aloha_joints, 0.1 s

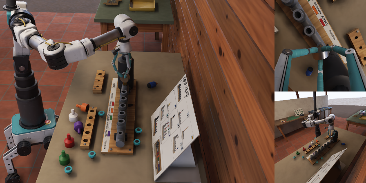R joints 101 74 -82 85 -90 102 93, 527 -469 154, 0 0 -100, -14 99 0, 20, tips 0 -14 198, 13 2 198, -19 11 200. Torso joints 269. Base. Camera 132 -1836 1024, 27 78 -56, 95 -31 2
[1.763, 1.286, -1.433, 1.480, -1.575, 1.787, 1.622, 0.11, 0.000, -0.014, 0.198, 0.013, 0.002, 0.198, -0.019, 0.011, 0.200, 0.269, 0.000, 0.000, 0.000]

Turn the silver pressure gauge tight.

[1.788, 1.285, -1.463, 1.489, -1.565, 1.783, 2.210, 0.02, 0.000, -0.006, 0.195, 0.003, 0.006, 0.196, -0.002, -0.002, 0.193, 0.269, 0.000, 0.000, 0.000]
